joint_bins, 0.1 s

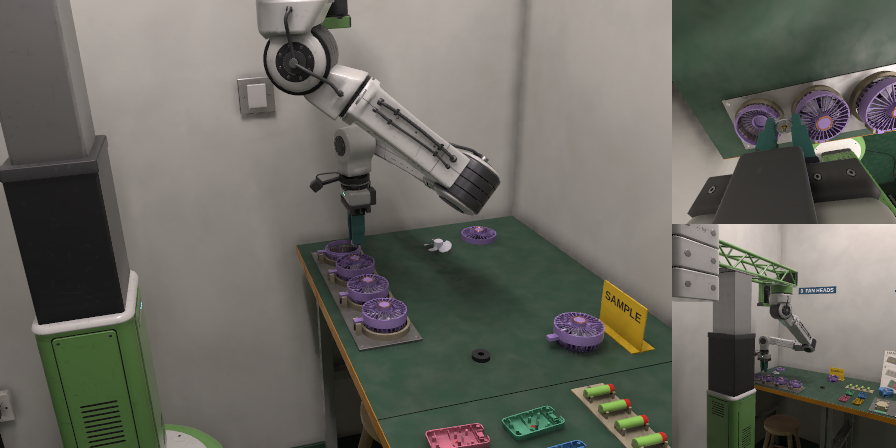R joints 22 52 -111 125 -132 97 -71, 475 226 83, 0 -1 -100, -3 -100 1, 23. Torso joints 530. Base. Camera 129 -1095 672, 20 90 -38, 97 -24 -4

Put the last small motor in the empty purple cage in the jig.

119 124 132 122 126 128 129 49 127 128 128 128
